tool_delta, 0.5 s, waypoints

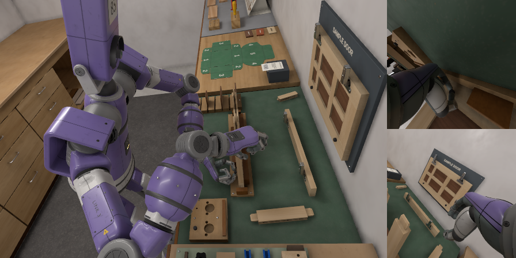R 63 582 513, 32 93 18, 86 -37 35, 38, tips 15 20 124, 24 73 126, 6 73 125, -10 40 66. L 15 863 653, 99 11 -8, 13 -55 82, 2, tips 18 -34 106, 19 -57 108, 6 -45 63, -11 -43 55. Base. Camera 908, -13 67 73, 98 19 0

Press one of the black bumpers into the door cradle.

R500501500498500500501t500500500m500500500r500500500 L500500503500500501498t500495497i501506496m500500500r500500500 B500500500
